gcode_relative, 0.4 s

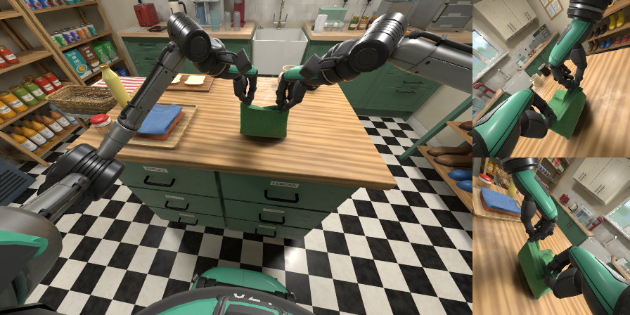R 544 -61 1061, 14 10 -99, 79 58 17, 0, tips 17 43 122, 23 58 125, 4 59 124, -13 53 121, -28 55 109. L 544 48 1067, 15 -11 -98, -81 56 -19, 0, tips 7 -51 119, 17 -53 125, 3 -65 125, -13 -54 122, -28 -55 109. Base. Head 9 43. Camera 129 12 1307, 64 11 -76, 15 -99 -2

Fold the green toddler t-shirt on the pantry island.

T1 G91 G1 X2.6 Y0.0 Z1.3 A-0.1 B0.1 C-0.2 S0.0
T2 G91 G1 X2.7 Y0.1 Z1.3
